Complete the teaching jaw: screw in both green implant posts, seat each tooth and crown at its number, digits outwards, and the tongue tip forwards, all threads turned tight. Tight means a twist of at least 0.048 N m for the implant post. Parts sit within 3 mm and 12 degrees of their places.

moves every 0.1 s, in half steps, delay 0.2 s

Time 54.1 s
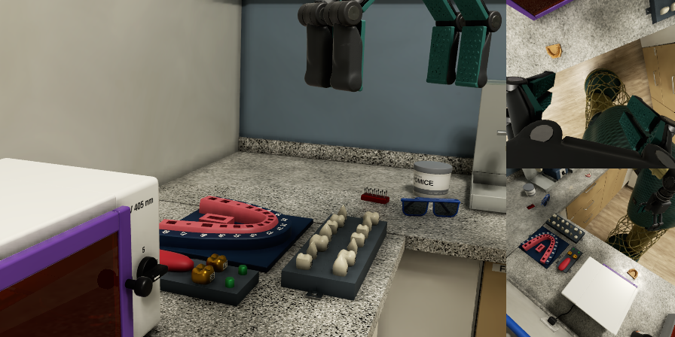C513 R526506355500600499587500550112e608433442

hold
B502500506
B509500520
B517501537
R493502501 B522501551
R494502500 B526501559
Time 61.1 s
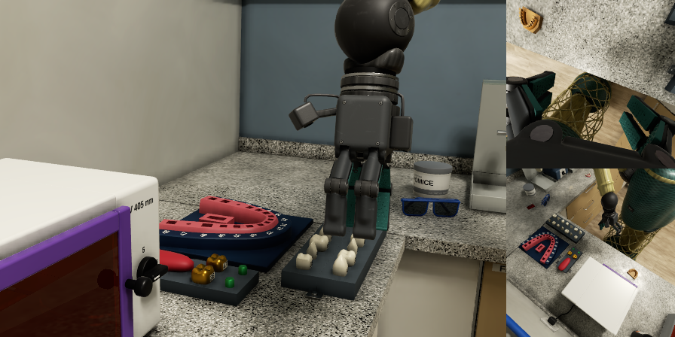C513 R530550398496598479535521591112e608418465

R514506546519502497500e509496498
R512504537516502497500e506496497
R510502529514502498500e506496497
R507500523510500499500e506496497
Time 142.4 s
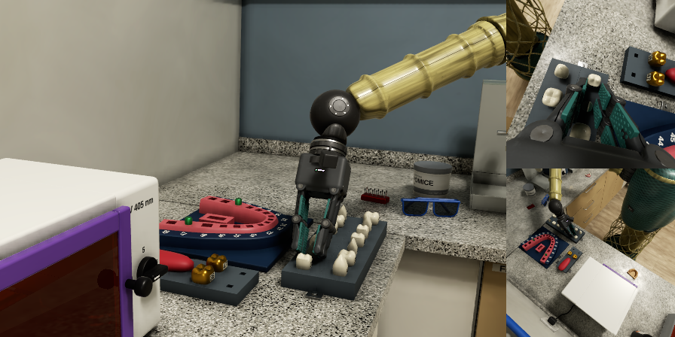C513 R525579463482586452407501537017e645483512

hold
R499500499
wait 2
R500494500
R500484500
R500468497
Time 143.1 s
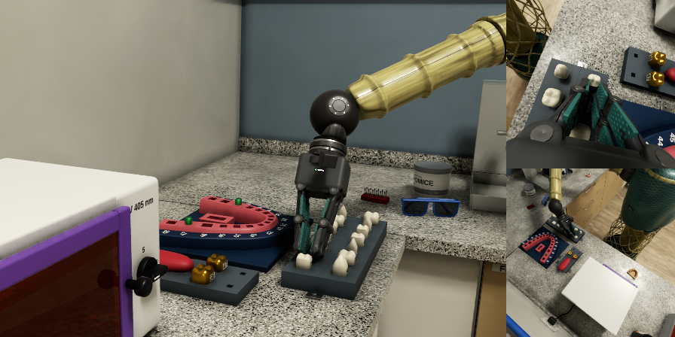C513 R525579463482586452407501537016e645483512

R499456499
R495440507e514480495
R489430521501502499500e514480495
R475440547501504499500
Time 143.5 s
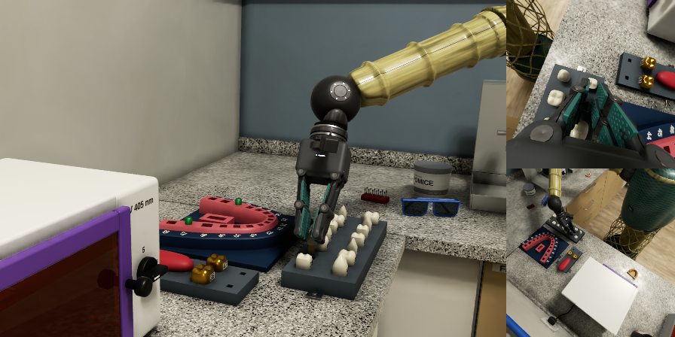C513 R525572464481586452407501538016e646480511

R459458574500504500500
R448480595500506500500
R443496605500508500500
R447512596501506501500e459524505
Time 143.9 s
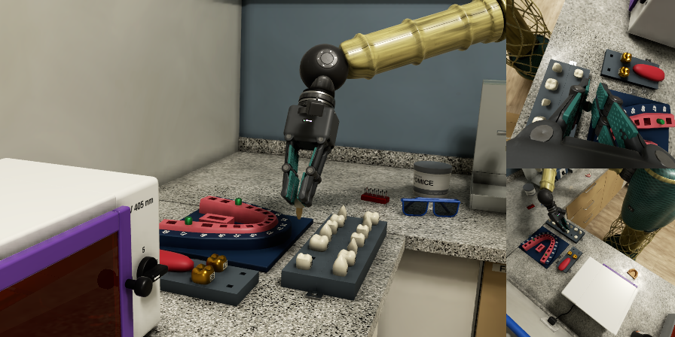C513 R518560476480586453408501540016e646477510

R454526584501506501500e459528505
R470538554e471526504
R486540523e483524505
R496530504
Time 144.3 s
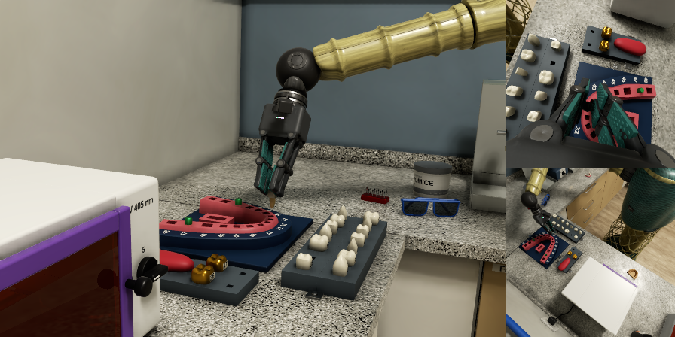C513 R508563496478586453410501544016e637481511

R499514499
hold
hold
hold
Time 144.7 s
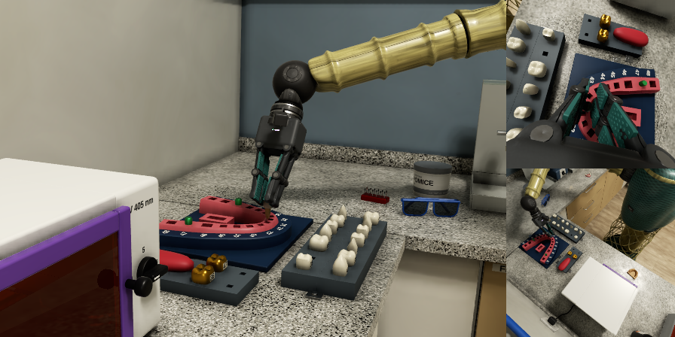C513 R507569498478586454410501544016e635484512

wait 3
R499506499501502499500
R500514497
R500522497
R499528499
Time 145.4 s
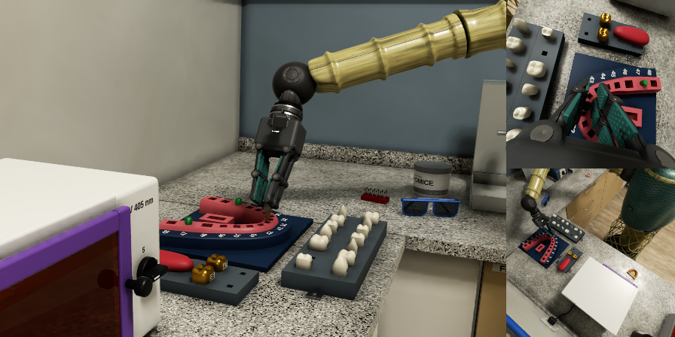C513 R507570498478586454411501545016e635484512

R499526499
R499520499
R500510500
hold
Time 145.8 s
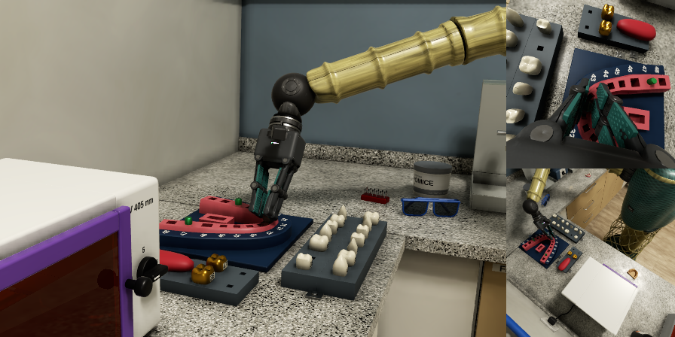C513 R507575497478586454411501545016e633486512

hold
R499500499500500500510
R499500499500500500509
hold
hold
